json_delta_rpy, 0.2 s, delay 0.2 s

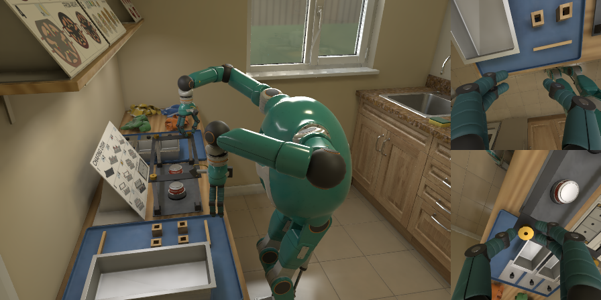R 419 -296 185, 0 1 -100, 85 53 0, 30, tips 0 -24 145, 12 23 147, -12 23 146. L 360 342 199, 0 1 -100, -25 -97 -1, 57, tips 0 38 145, 12 -37 147, -12 -37 147. Base. Camera 456 1148 775, -13 -89 -43, -99 15 -1

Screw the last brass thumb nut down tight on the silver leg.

{"right": {"position": {"x": -0.2, "y": -0.6, "z": 0.0}, "grip": 0.18, "thumb": {"thumb_x": 0.0, "thumb_y": 3.5, "thumb_z": 1.2}, "index": {"index_x": 0.0, "index_y": -4.5, "index_z": 0.5}, "middle": {"middle_x": 0.0, "middle_y": -3.7, "middle_z": 0.0}}, "left": {"grip": 0.46}}
